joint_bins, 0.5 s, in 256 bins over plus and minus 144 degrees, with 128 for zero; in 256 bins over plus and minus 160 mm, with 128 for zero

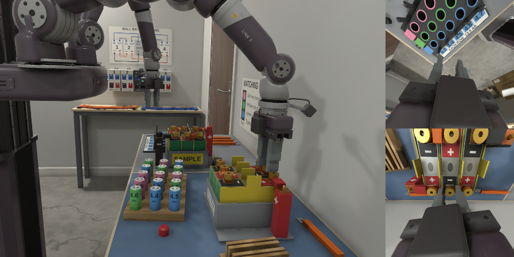R joints 12 60 19 55 0 45 160, 567 -293 130, 0 0 -100, -15 99 0, 28. L joints 41 17 42 102 0 17 -100, 302 399 178, 0 0 -100, -85 -52 0, 34. Torso joints 825. Base. Camera 285 -887 349, 16 96 -21, 99 -15 3

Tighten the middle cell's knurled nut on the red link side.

128 128 128 128 128 128 91 77 128 128 128 128 128 128 128 92 128 128 128 128
